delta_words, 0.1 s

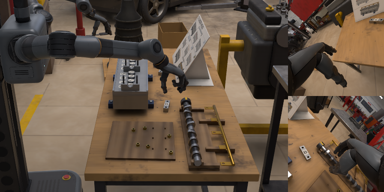R 121 712 1484, -1 100 0, 96 1 27, 47, tips 17 15 123, 26 78 125, 6 78 124, -13 40 67. L -252 721 2252, -1 100 0, -77 0 -64, 96, tips 17 13 122, 29 -106 123, 6 -107 125, -18 -107 121. Base. Camera 865, 0 45 89, 100 0 0

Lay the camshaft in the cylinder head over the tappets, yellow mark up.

R right 19 down 13 near 17 tipaway 1 cw 11 tipright 4 close 1t500500500i500501500m500500500r500500499 L right 0 B500500500
